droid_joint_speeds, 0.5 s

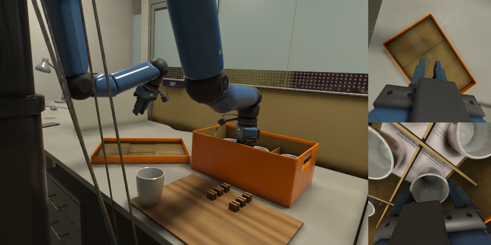R joints -8 19 68 0 -87 53, 545 -149 89, 0 0 -100, -71 -71 0, 81. L joints -3 0 108 -32 -111 88, 419 309 205, -5 50 -87, 99 11 0, 22. Torso joints 781. Base. Camera -203 -524 387, 73 65 -21, 68 -74 5

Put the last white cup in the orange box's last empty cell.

[0.00, -0.01, 0.06, 0.00, -0.05, 0.00, 0.00, 0.03, -0.02, 0.02, 0.02, 0.02, -0.05, 0.76, 0.000, 0.000, 0.000, 0.000]
